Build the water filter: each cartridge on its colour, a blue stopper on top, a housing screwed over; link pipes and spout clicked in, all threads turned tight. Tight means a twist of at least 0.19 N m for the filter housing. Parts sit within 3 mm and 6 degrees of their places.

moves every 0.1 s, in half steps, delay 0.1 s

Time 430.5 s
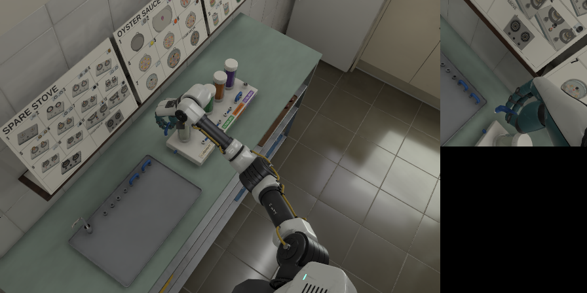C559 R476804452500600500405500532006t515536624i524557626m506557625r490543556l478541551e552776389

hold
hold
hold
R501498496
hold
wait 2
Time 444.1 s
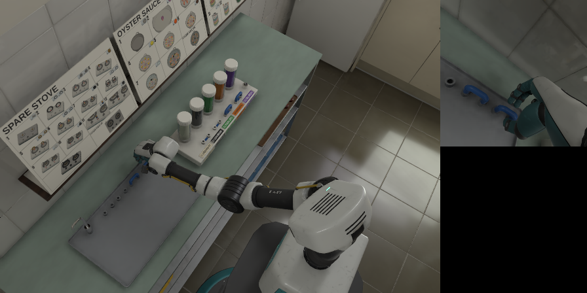C559 R453858443500600500417500556027t515525624i524568625m506568625r490540566l479539560e536794382

Ri500495500
Rt500504500i500495500m501495500
Rt500503500i500495500m501495500
Rt500504500i500495500m500495500
Rt500504500i500495500m500495500
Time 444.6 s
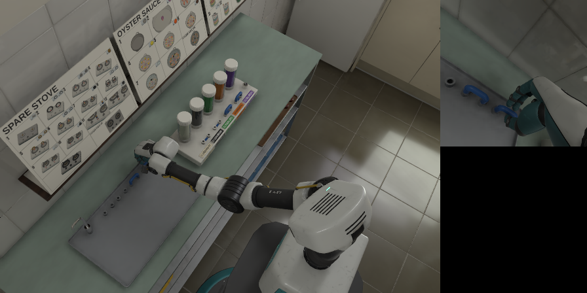C559 R453858443500600500417500556013t515532624i524559625m507560625r490540566l479539560e536794382

Rt500504500i500495500m500495500
Rt500499500i500499500m500497500
Rt501509497i499496498m499496498r500500499l500500499
Rt502519493i498492497m499493496r500500497l500500497
Rt503527489i497488495m499490494l501500497
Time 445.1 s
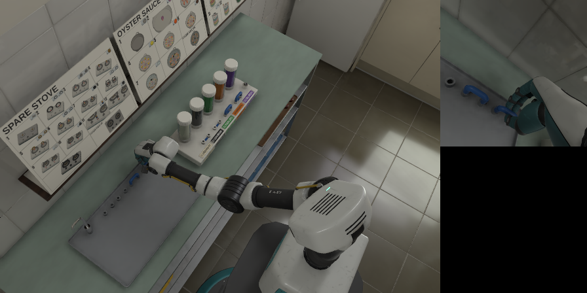C559 R453858443500600500417500556008t515533624i524556625m506556625r490540566l479539559e536794382

R502494498r500500497
R502488498i497487494m499489494r500500497l501501497
R502478498
R502470498i498487495r500500497
R512464500r500500497l500500498
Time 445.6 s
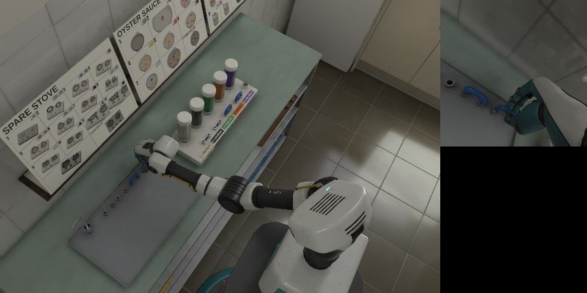C559 R453856443500600500417500556006t515536624i523556625m505556625r490540561l479540555e536795382

R531460505
R559458510t502524491r500501497l500500498
R584456514500498500500
R600452513
R604450513r499501499l500501499
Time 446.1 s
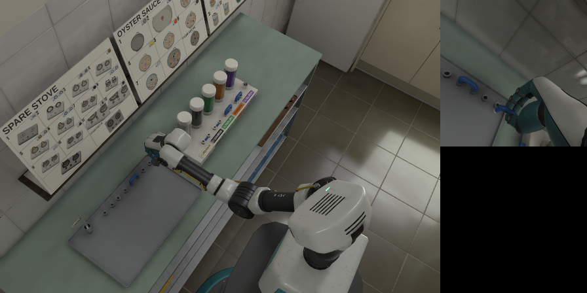C559 R466847445500600500417500556006t515536624i523556626m505556625r491541557l479540552e545803381

R601448511
R603448511
R604448513r500501499l500501499
R603448519
R599450532
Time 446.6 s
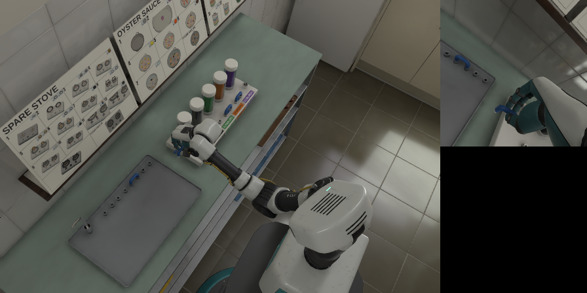C559 R491835449500600500417499556006t515536624i523556626m505556625r490542556l478541551e566812385

R596456549
R586464564
R576470578
R562478591
R553486598
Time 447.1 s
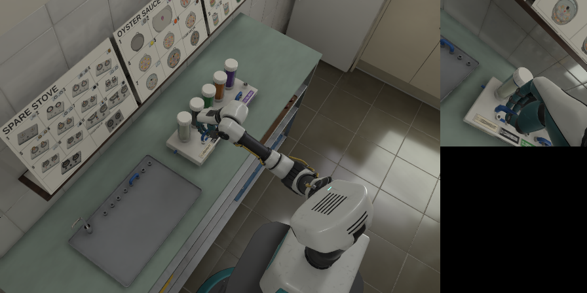C559 R513826464500600500417500556006t515536624i523556626m505556625r490542556l478542551e592806404

R544492602
R542500604
R534514592502498500500
R526528569
R517550540
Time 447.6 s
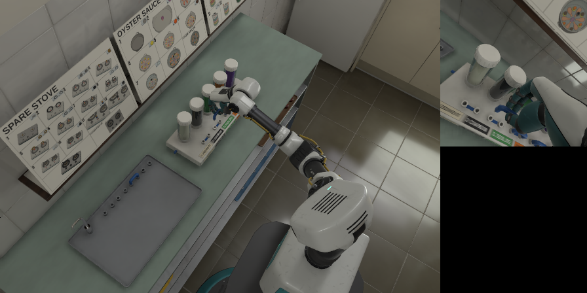C559 R523827488500600500416500555006t515536624i523556626m505556625r490542556l478542551e597794417

R507570515
R502574500
R499556496t501524490i498486494m500489495r500501500
R501532496
R499514496
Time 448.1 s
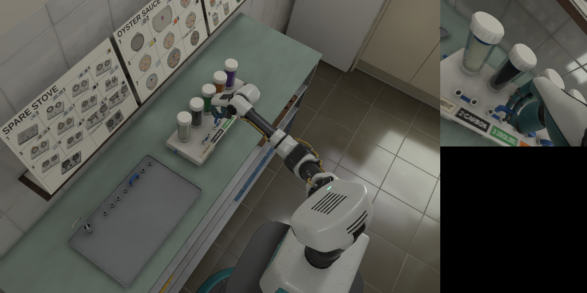C559 R525843492500600500416500555006t515536624i524556625m505556625r490543556l478542551e593796415

hold
hold
hold
R501498496500506502500
R501502496501510504500
R501504496501508504500
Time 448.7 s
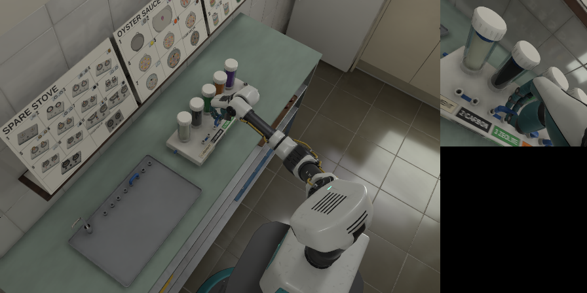C559 R525844492500600500417500556005t514536624i524555625m506557626r490543556l478542551e593797415

R499504496
R500502498
R500502498
R500500498
R499504496
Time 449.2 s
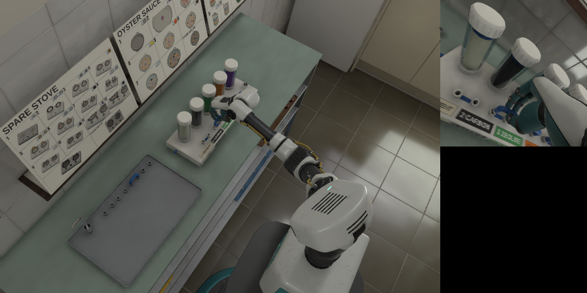C559 R525846492498600501419498559005t514536624i524555625m506557626r490543556l478542551e593798414

R501504496t503524490m500488493
R501506496
R500508498
R500510498
R500508498
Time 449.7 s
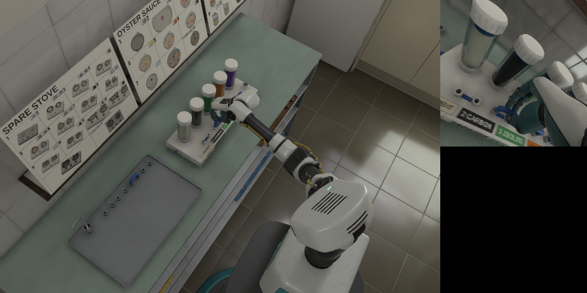C559 R525848492498600500419498559005t514536624i524555625m507557625r490543556l478542551e592798413

R501506496
hold
R502504498
hold
hold
R500508498t504524490m499489495
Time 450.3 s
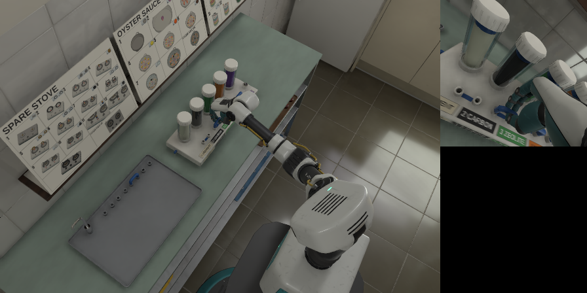C559 R525849492498600501419498559005t514536624i524555625m507557625r490543556l478542551e592799413

R500512498
R502518498
R502524498
R501528496
R501530496t503524490i497489496m498489495
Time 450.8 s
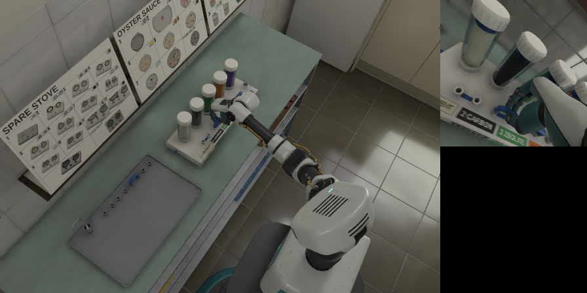C559 R525850492497600502419497559005t515535624i524555625m508556625r490543556l478542551e591799413

hold
R502526498
R502514498
R502502498
R502492498
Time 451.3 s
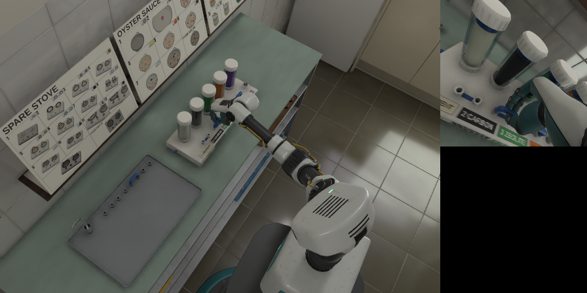C559 R524850492498600501419497559006t515535624i524554625m507556624r490543556l478542551e591799413

R502486498
R502486498
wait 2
Rt501513496i499494497m499494497
Rt500499500i500499500m500499500
Rt500498500i500502500m500502500
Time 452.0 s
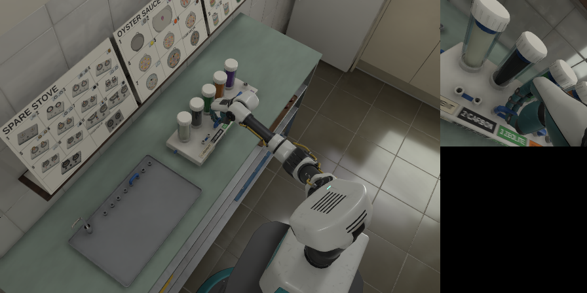C559 R525849492498600500419498559006t515535624i524555625m507556625r490543556l478542551e592799413

R502488498t500496500i500504500m500504500
Rt500491500i501513500m500511500r500499502l500499501
Ri500512500m500510500r500500504l500498505
Rt500495500i499508500m500507500r500498506l500499504
Rt500499500i499502500r500499503l501498504
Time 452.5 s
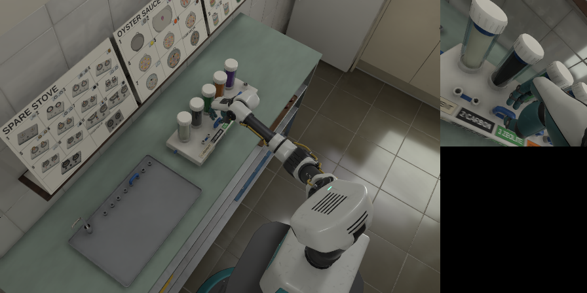C559 R525848492498600501419498559025t515526624i525566626m507566625r490542558l478540552e592798413

Rt500501500r500497504l501499504
Rr500498503l501499504
R499488496l500501503
R499472496r500500502l500500502
R502442498l500500501
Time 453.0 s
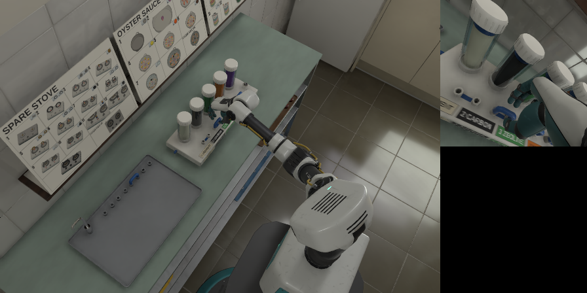C559 R525848492498600500419498559028t515525624i524568626m507568625r490539564l479539559e592798413

R502410498r500501501
R498394490r500501501
R492402477
R483426450
R470452420500498498500
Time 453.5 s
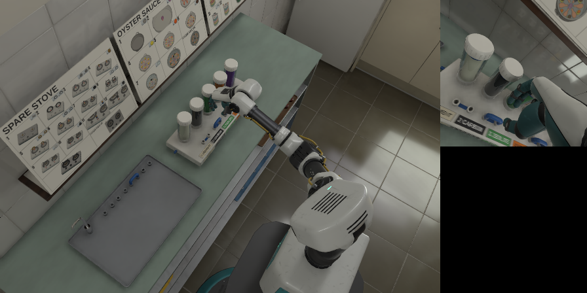C559 R524829490498600501419498559028t515525624i524568626m507568625r490540566l479539560e598794417

R462480395
R454496388
R449508389498498498500
R437512393
R423514406
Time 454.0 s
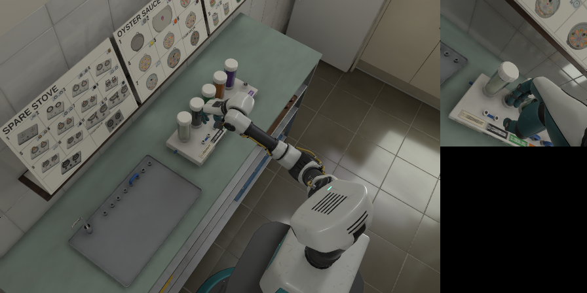C559 R515824467499600501419499558028t515525624i524568626m507568625r490540566l479539560e596803408

R411514418500498500500
R401516434
R395516445
R390520452
R391524454
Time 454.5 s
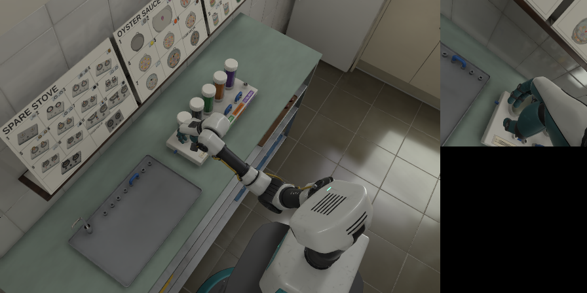C559 R493828448499600500418499557028t515525624i524568626m507568625r490540566l479539560e569812388

R393530453
R395534453
R399538452
R399544452500500500500
R401548454
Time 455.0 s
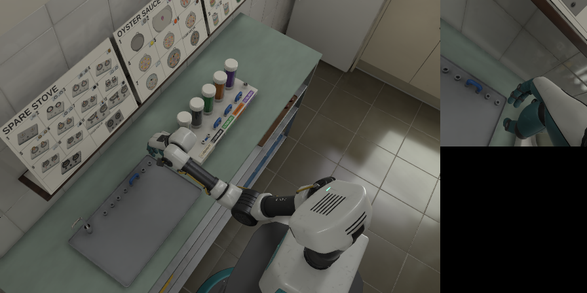C559 R466837437500600500418500557027t515525624i524568626m507568625r490540566l479539560e546806375

R403550456
R420544461
R445534473
R471520487500500502500
R489508494
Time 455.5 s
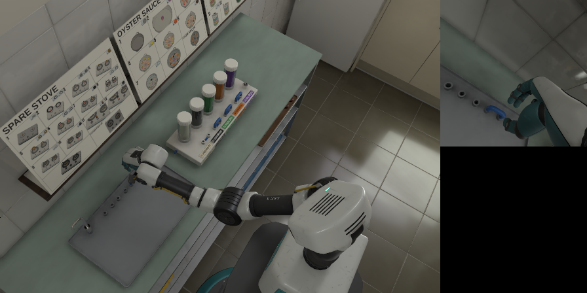C559 R444848427501600500418501557027t515525624i524568626m507568625r490540566l479539560e532794372

hold
hold
hold
R502514498502500500500
R502528498
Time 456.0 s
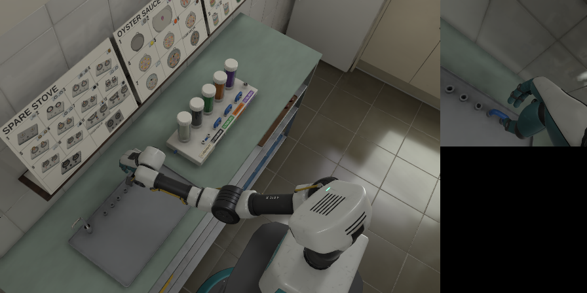C559 R443849427500600500417500556027t515525624i524568626m507568625r490540566l479539560e531793372

R504534497
R502526500
R502522498
R500514498
R502506498
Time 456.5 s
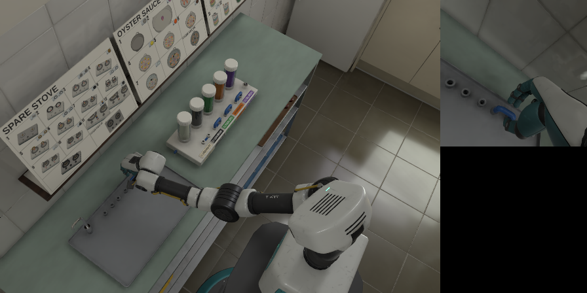C559 R443857427500600500417500556027t515525624i524568626m507568625r490540566l479539560e530792374

R502500498
hold
hold
hold
Rt500505500i500494500m500495500
hold
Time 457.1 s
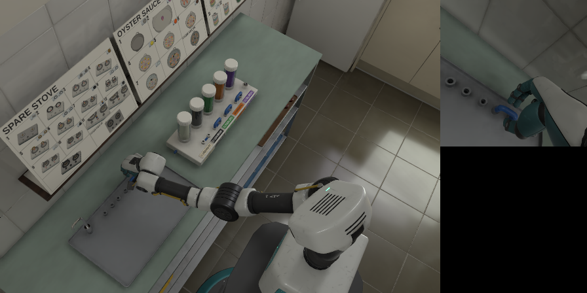C559 R443858427500600500417500556027t515525624i524568626m507568625r490540566l479539560e530791374

Rt500505500i500494500m500495500
Rt500505500i500494500m500495500
Rt500504500i500494500m500495500
Rt500504500i500494500m500495500
Rt500505500i500494500m500495500
